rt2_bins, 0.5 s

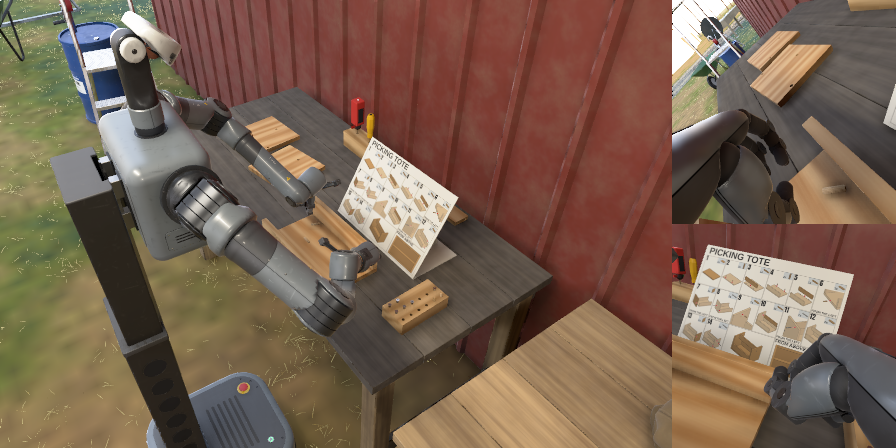R 514 -95 916, 11 48 -87, 98 7 16, 0, tips 38 64 102, 25 42 64, 6 40 64, -13 37 60. L 516 244 872, 1 0 -100, -5 -100 0, 7, tips 17 -30 108, 25 -63 109, 6 -44 75, -13 -40 67. Base. Camera -116 -1048 2048, 38 65 -66, 86 -51 -1

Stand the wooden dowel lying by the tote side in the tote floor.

0 128 128 128 128 128 128 255 128 128 128 128 128 128 128 128 128 128 128 128 136 128 123 130 130 130 236 128 128 128 128 128 128 128 128 128 128 128 128 128 128 128
